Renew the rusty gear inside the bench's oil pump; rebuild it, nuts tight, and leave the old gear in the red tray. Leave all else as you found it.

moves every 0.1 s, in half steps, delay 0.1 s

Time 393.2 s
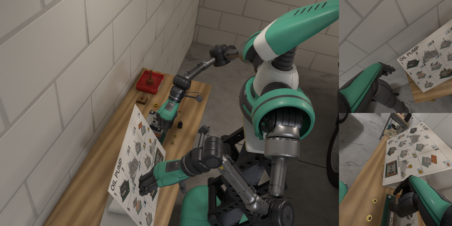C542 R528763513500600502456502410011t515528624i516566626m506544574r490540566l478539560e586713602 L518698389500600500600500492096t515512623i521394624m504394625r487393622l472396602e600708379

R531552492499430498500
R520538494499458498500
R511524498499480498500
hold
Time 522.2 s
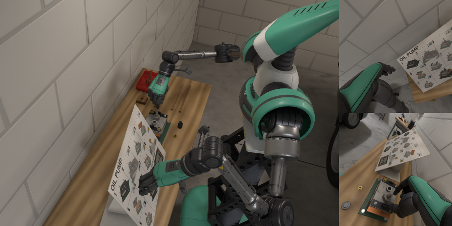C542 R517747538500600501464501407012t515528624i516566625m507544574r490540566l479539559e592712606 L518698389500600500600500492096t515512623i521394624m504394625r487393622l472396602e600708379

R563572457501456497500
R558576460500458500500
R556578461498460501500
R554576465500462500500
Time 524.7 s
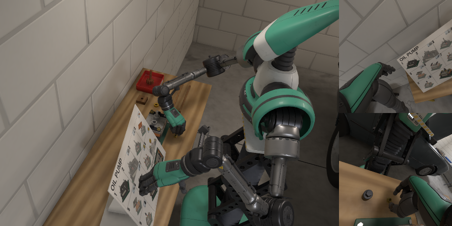C542 R538775523500600500579500439012t515528624i516566625m507544574r490540566l479539559e579720588 L518698389500600500600500492096t515512623i521394624m504394625r487393622l472396602e600708379

R501512502
R503526501
R503528501502500499500
R500520500
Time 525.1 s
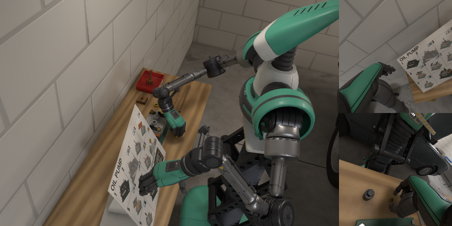C542 R539778524501600501579500438012t515528624i516566625m507544574r490540566l479539559e579720587 L518698389500600500600500492096t515512623i521394624m504394625r487393622l472396602e600708379

R499510498
R500504500
R500500500
Rt500503500i499498500
Rt500505500i500496500
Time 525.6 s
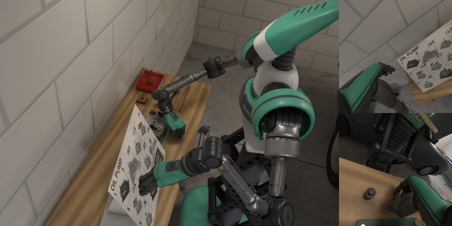C542 R539780524501600501579500438012t515528624i516566625m507544574r490540566l479539559e579721587 L518698389500600500600500492096t515512623i521394624m504394625r487393622l472396602e600708379

hold
Rt500504500i500495500
Rt500504500i500496500
Ri500495500
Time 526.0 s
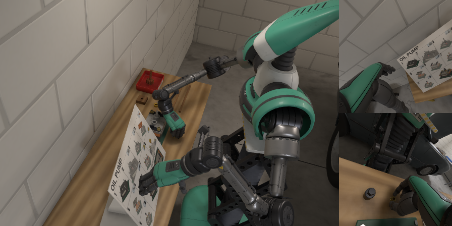C542 R539780524501600501579500438005t515533624i515562625m507544574r490540566l479539559e579721587 L518698389500600500600500492096t515512623i521394624m504394625r487393622l472396602e600708379

Rt501505498i501494498
Rt501511496i502488496m500500497r500500498l500500498
Rt502517494i503484494r500500497
R500494500m500500497l501500497
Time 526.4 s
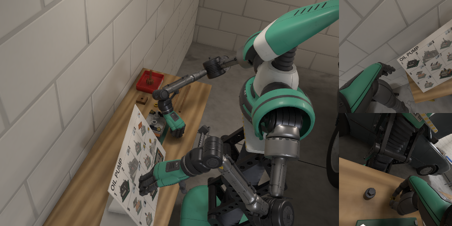C542 R539780524501600501579500438001t515535624i516559625m507544574r490540565l479539559e579721587 L518698389500600500600500492096t515512623i521394624m504394625r487393622l472396602e600708379

R500488500m500500497r500500497
R500480500m500500497r500500497l501501498
R500478500m500500497l500500498
R501480502m500500497r500500497l500500498
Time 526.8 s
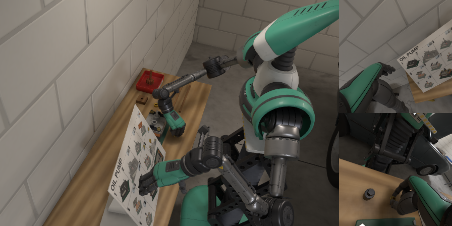C542 R538778524501600501579500438000t515536624i516559625m507544569r490540562l479539556e579721587 L518698389500600500600500492096t515512623i521394624m504394625r487393622l472396602e600708379

R501486502
Rt502515495m500500497r500501497l500501498
hold
Rm500500497l500501498
